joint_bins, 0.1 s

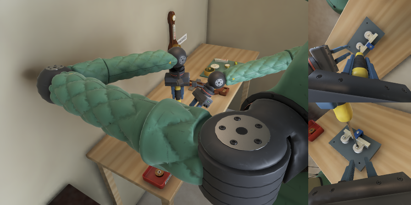R joints 51 57 -80 118 -106 39 -20, 637 -135 71, 19 64 -74, 96 -28 0, 30. L joints 88 22 -102 109 -96 78 -135, 655 -72 191, 0 0 -100, 67 74 0, 29. Torso joints 826. Camera -56 457 848, 69 -38 -61, -55 -83 -10

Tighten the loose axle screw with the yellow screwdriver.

128 128 128 128 128 128 128 69 128 128 128 128 129 128 106 0 128
